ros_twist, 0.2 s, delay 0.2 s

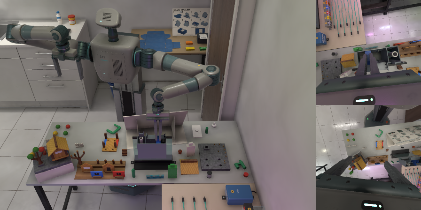R 425 -120 585, 0 0 -100, 0 100 0, 128. L 496 411 278, 35 9 -93, 25 -97 0, 11. Base. Camera 1633 743 1491, -74 -22 -63, -26 96 -2

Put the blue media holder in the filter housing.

right_twist: {linear: {x: 0.000, y: 0.000, z: 0.000}, angular: {x: 0.00, y: 0.00, z: 0.00}}
right_gripper: {position: 0.128}
left_twist: {linear: {x: 0.000, y: 0.005, z: -0.017}, angular: {x: 0.00, y: 0.00, z: 0.00}}
left_gripper: {position: 0.001}
cmd_vel: {linear: {x: 0.000, y: 0.000}, angular: {z: 0.00}}
